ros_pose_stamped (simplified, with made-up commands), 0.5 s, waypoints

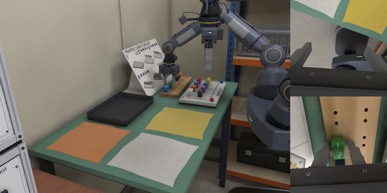R 571 -337 44, 0 0 -100, -98 19 0, 40. L 369 210 323, 0 0 -100, 0 -100 0, 110. Base. Camera 390 1112 550, 21 -91 -37, -98 -20 -4
right_pose: {position: {x: 0.5705, y: -0.3370, z: 0.0443}, orientation: {x: -0.635, y: 0.773, z: 0.000, w: 0.001}}
right_gripper: {position: 0.0397}
left_pose: {position: {x: 0.3689, y: 0.2103, z: 0.3226}, orientation: {x: -1.000, y: 0.000, z: 0.001, w: 0.001}}
left_gripper: {position: 0.1100}
base: {forward: 0.0000, left: 0.0000, turn_left: 0.000}

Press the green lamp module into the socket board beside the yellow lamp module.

right_pose: {position: {x: 0.5710, y: -0.3363, z: 0.0442}, orientation: {x: -0.635, y: 0.773, z: -0.001, w: 0.001}}
right_gripper: {position: 0.0000}
left_pose: {position: {x: 0.3691, y: 0.2102, z: 0.3225}, orientation: {x: -1.000, y: 0.000, z: 0.001, w: 0.001}}
